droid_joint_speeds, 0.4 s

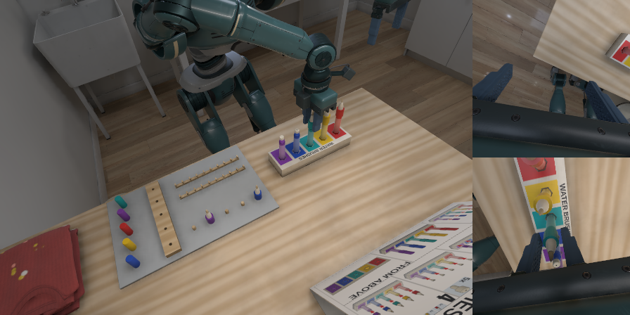R joints 118 8 -131 86 -55 60 158, 487 -44 123, 0 0 -100, 98 -19 0, 30. L joints 103 55 -87 98 -81 102 -135, 463 278 243, 0 0 -100, 0 -100 0, 110. Torso joints 364. Base. Camera 829 -492 640, -57 32 -75, 62 77 -14

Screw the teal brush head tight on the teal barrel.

[-0.21, 0.14, 0.31, -0.02, -0.32, 0.23, -1.96, 0.73, 0.00, 0.00, 0.00, 0.00, 0.00, 0.00, 0.00, 0.00, 0.000, 0.000, 0.000, 0.000]
